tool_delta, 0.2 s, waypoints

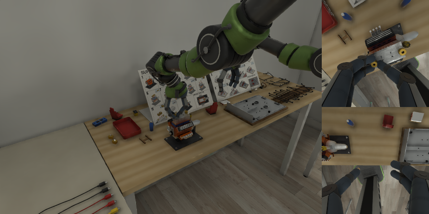R 295 410 895, 0 100 0, 79 0 61, 65, tips 0 -42 145, 12 40 146, -12 40 146. L 49 482 779, -2 100 1, 100 2 2, 2, tips 0 11 145, 12 -8 146, -12 -8 146. Base. Camera 1421, -1 50 87, 100 3 0

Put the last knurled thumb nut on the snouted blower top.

R500499500501500500500t500500500i500500500m500500500 L498500500503506576498t500493497i500504499m500505498 B500500500
